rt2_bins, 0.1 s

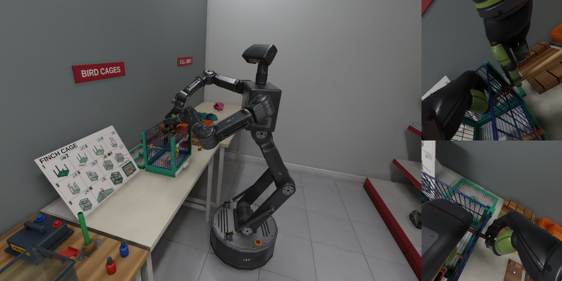R 553 -54 177, -19 28 -94, 93 -25 -26, 4, tips 16 36 124, 24 55 125, 7 56 125, -10 43 56, -22 42 51. L 566 19 175, 28 -7 -96, -92 26 -29, 0, tips 15 -37 124, 16 -58 125, 7 -44 70, -10 -41 62, -21 -39 56. Base. Camera 285 1256 691, 1 -91 -41, -100 -3 5

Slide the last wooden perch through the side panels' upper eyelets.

0 128 128 128 128 128 128 247 128 124 129 128 130 128 128 130 129 128 128 128 128 128 128 128 128 128 128 128 128 253 128 128 128 128 128 128 128 128 127 128 128 127 128 128 128 128 128 128
